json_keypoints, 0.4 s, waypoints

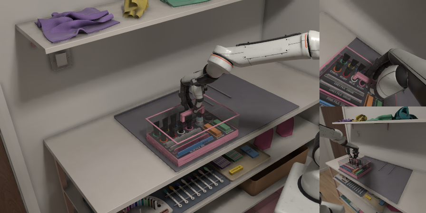R 586 -11 165, 2 -2 -100, 90 -44 3, 17, tips 21 51 175, 34 89 178, 9 90 177, -15 61 80, -31 59 72. Base. Camera 47 1097 931, 45 -72 -52, -86 -51 -5
{"arm": {"points": [583.4, -8.1, 284.9, 569.7, -2.4, 164.4, 602.8, -18.7, 165.5], "thumb": [21.3, 51.2, 175.5], "index": [34.4, 89.0, 177.7], "middle": [8.8, 89.9, 177.2], "ring": [-14.6, 60.6, 79.8], "little": [-31.2, 59.2, 72.5]}, "base": [0.0, 0.0, 0.000]}

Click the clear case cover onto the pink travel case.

{"arm": {"points": [583.2, -8.1, 283.0, 555.4, 4.4, 162.1, 616.0, -25.5, 164.0], "thumb": [21.3, 32.3, 176.4], "index": [33.4, 100.3, 178.3], "middle": [8.8, 101.7, 177.7], "ring": [-14.5, 57.2, 91.4], "little": [-30.5, 56.3, 82.5]}, "base": [0.2, 0.1, 0.000]}
